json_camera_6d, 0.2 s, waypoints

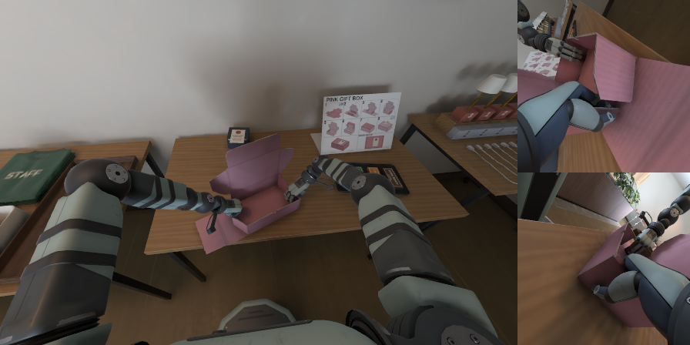R 154 123 803, -9 68 73, -88 30 -38, 5, tips 13 31 103, 18 49 104, 4 49 104, -10 50 102. L -102 174 766, -10 49 87, -95 22 -23, 0, tips 12 -30 103, 17 -39 104, 5 -41 104, -11 -43 102. Base. Camera 1518, 0 -65 -76
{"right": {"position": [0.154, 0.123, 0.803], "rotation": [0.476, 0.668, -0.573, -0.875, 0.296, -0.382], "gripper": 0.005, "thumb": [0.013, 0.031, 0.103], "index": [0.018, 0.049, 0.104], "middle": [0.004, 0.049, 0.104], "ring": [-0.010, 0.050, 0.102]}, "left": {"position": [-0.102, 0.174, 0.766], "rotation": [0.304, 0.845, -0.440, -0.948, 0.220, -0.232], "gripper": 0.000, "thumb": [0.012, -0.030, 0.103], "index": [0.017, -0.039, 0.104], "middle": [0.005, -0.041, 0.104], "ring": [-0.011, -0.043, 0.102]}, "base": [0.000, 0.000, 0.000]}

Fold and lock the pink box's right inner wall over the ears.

{"right": {"position": [0.154, 0.124, 0.805], "rotation": [0.475, 0.666, -0.575, -0.876, 0.295, -0.382], "gripper": 0.000, "thumb": [0.014, 0.039, 0.101], "index": [0.018, 0.043, 0.103], "middle": [0.004, 0.046, 0.103], "ring": [-0.010, 0.049, 0.101]}, "left": {"position": [-0.101, 0.180, 0.771], "rotation": [0.331, 0.836, -0.438, -0.939, 0.243, -0.245], "gripper": 0.000, "thumb": [0.017, -0.060, 0.088], "index": [0.015, -0.022, 0.095], "middle": [0.004, -0.035, 0.100], "ring": [-0.010, -0.039, 0.100]}, "base": [0.000, 0.000, 0.000]}
